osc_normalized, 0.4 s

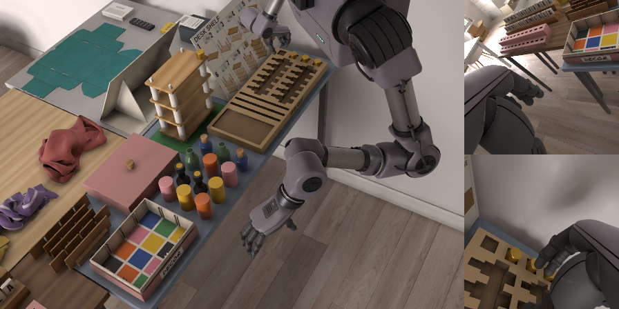R -85 -584 149, -13 9 -99, -92 -39 8, 43, tips 14 18 124, 23 76 125, 5 76 125, -11 40 66, -27 38 59. L 333 300 322, -6 7 -100, -99 13 7, 96, tips 15 12 123, 26 -105 124, 5 -106 125, -16 -106 122, -40 -102 103. Base. Camera 564 931 1377, -17 -65 -75, -93 35 -9

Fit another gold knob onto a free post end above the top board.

[-0.599, -0.087, -0.222, 0.030, -0.087, -0.376, 0.10, 0.000, 0.000, 0.000, 0.000, 0.000, 0.000, 0.000, 0.000, 0.000, 0.000, 0.000, 0.000, 0.000, 0.000, 0.000, 0.000, 0.000, 0.000, 0.000, 0.000, 0.000, -1.00, 0.000, 0.000, 0.000, 0.000, 0.000, 0.000, 0.000, 0.000, 0.000, 0.000, 0.000, 0.000, 0.000, 0.000, 0.000, 0.000, 0.000, 0.000]
